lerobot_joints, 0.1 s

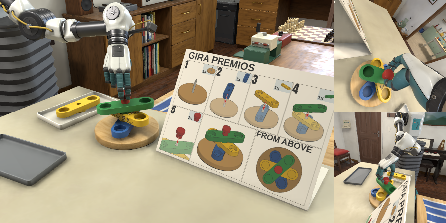R joints 49 7 49 -31 -85 72, 616 -395 138, 0 0 -100, 23 -97 0, 30, tips 15 25 124, 24 69 126, 6 70 125, -9 40 62, -21 39 56. Torso joints 378. Base. Camera 885 -1312 544, -14 89 -44, 99 15 0
{"j1.pos": 49.3, "j2.pos": 6.5, "j3.pos": 48.8, "j4.pos": -31.0, "j5.pos": -85.3, "j6.pos": 71.7, "grip.pos": 31, "thumb_x.pos": 15.0, "thumb_y.pos": 24.6, "thumb_z.pos": 124.4, "index_x.pos": 23.8, "index_y.pos": 68.9, "index_z.pos": 125.5, "middle_x.pos": 5.9, "middle_y.pos": 69.5, "middle_z.pos": 125.3, "ring_x.pos": -9.4, "ring_y.pos": 40.1, "ring_z.pos": 61.6, "little_x.pos": -20.8, "little_y.pos": 39.4, "little_z.pos": 56.0, "t1.pos": 377.6, "forward.pos": 0.0, "left.pos": 0.0, "turn_left.pos": 0.0}

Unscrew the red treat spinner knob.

{"j1.pos": 41.8, "j2.pos": 9.8, "j3.pos": 63.6, "j4.pos": -19.5, "j5.pos": -79.0, "j6.pos": 46.9, "grip.pos": 15, "thumb_x.pos": 16.4, "thumb_y.pos": 44.3, "thumb_z.pos": 119.3, "index_x.pos": 22.6, "index_y.pos": 58.7, "index_z.pos": 123.2, "middle_x.pos": 6.3, "middle_y.pos": 59.6, "middle_z.pos": 121.3, "ring_x.pos": -10.4, "ring_y.pos": 40.1, "ring_z.pos": 58.6, "little_x.pos": -20.7, "little_y.pos": 39.4, "little_z.pos": 54.6, "t1.pos": 377.6, "forward.pos": 0.1, "left.pos": -0.1, "turn_left.pos": 0.0}
